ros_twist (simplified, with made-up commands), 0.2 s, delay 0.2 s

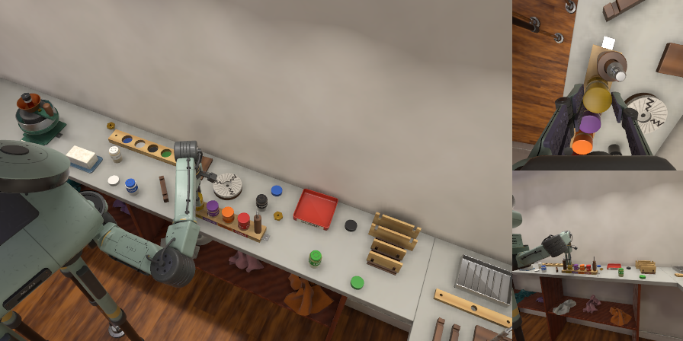R 547 -128 98, 1 0 -100, 87 49 1, 41. Base. Camera 13 -867 1405, 46 39 -80, 64 -77 -1

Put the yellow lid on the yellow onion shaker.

twist: {linear: {x: -0.006, y: 0.002, z: -0.037}, angular: {x: 0.00, y: 0.00, z: 0.00}}
gripper: {position: 0.036}
cmd_vel: {linear: {x: 0.000, y: 0.000}, angular: {z: 0.00}}
